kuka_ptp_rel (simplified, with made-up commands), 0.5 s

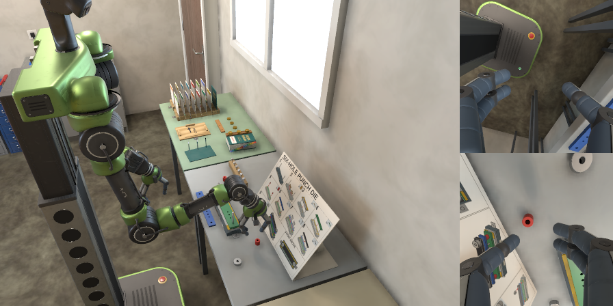R joints 0 2 105 -9 -69 -167, 537 -237 897, -1 0 -100, -97 23 1, 44, tips 0 -31 145, 12 30 147, -12 30 147. L joints -69 -37 135 -40 -94 -98, 201 103 892, 0 0 -100, 96 29 0, 68, tips 0 43 145, 12 -42 146, -12 -42 146. Torso joints 688. Base. Camera 167 -1119 1935, 25 78 -57, 95 -32 -2

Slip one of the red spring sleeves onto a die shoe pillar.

R: PTP_REL {A1 0.33, A2 0.53, A3 -3.49, A4 -0.75, A5 2.60, A6 0.94}
R: GRIP(43.9)
L: GRIP(68.5)
